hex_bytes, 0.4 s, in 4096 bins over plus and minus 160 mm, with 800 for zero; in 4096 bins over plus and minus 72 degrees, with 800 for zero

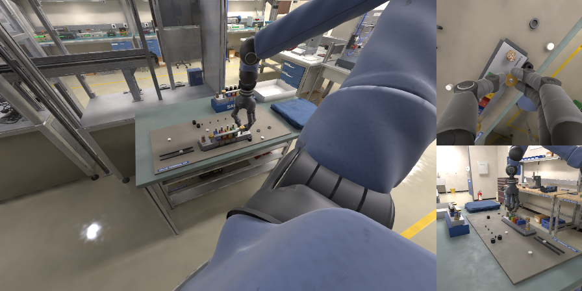R 129 489 658, 1 100 0, 79 -1 -62, 12, tips 0 -17 175, 15 12 176, -15 22 178. Base. Head -48 44. Camera 585, 0 70 72, 100 0 0

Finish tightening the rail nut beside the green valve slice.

8138097FF7FF804A60FFF8007FC80280082C8148007EB7F4800800800800800
